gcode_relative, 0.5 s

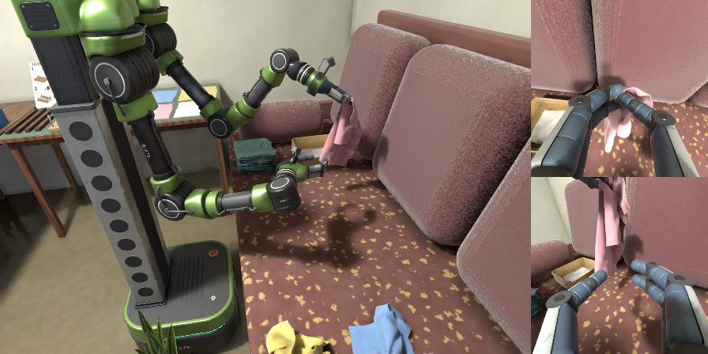R 575 -199 939, 81 58 -10, 59 -81 0, 34, tips 0 -26 146, 12 25 147, -12 25 147. L 700 -76 1084, 83 1 -56, 3 -100 3, 0, tips 0 6 145, 12 -4 147, -12 -4 147. Base. Camera 322 -1043 1454, 9 83 -55, 99 -14 -5

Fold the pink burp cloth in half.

T1 G91 G1 X-4.1 Y-29.0 Z-9.3 A0.9 B-0.7 C-5.4 S34.1
T2 G91 G1 X2.1 Y-50.4 Z24.3 A0.2 B-1.3 C0.0 S0.0
